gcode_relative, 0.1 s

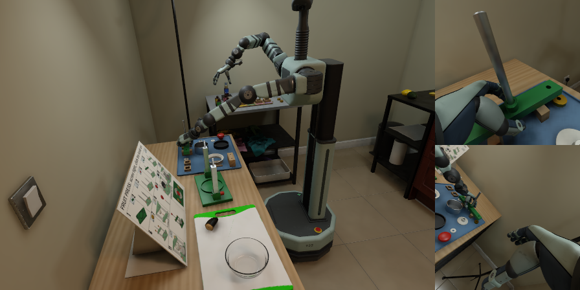R 464 -234 1157, 6 10 -99, 98 17 8, 81, tips 13 -10 103, 18 89 104, 3 90 105, -11 90 102. L 713 60 892, 4 -55 -84, -100 -7 0, 50, tips 12 -8 104, 20 -70 105, 5 -71 105, -8 -34 55. Base. Camera 542 1376 1529, -1 -89 -45, -100 4 -7

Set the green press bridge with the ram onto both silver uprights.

T2 G91 G1 X0.0 Y0.0 Z0.0 A0.0 B0.0 C0.0 S39.5
T2 M100 (thumb) 0.0 -1.0 0.0
T2 M100 (index) 0.0 1.0 0.0
T2 M100 (middle) 0.0 1.0 0.0
